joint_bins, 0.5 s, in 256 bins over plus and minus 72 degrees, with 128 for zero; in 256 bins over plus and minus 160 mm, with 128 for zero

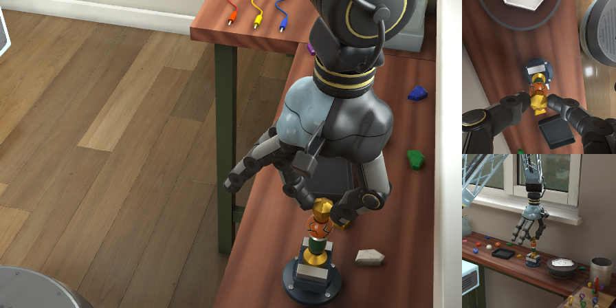R joints 29 37 39 106 -31 48 -136, 699 -1 162, 0 0 -100, -95 31 0, 19, tips 0 -23 175, 30 108 169, 0 20 178, -30 108 169. Torso joints 528. Camera 695 -502 688, -16 72 -68, 98 21 0

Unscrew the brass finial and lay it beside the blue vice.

136 133 141 128 116 133 79 8 128 128 128 128 122 132 128 128 128 128 122 132 128
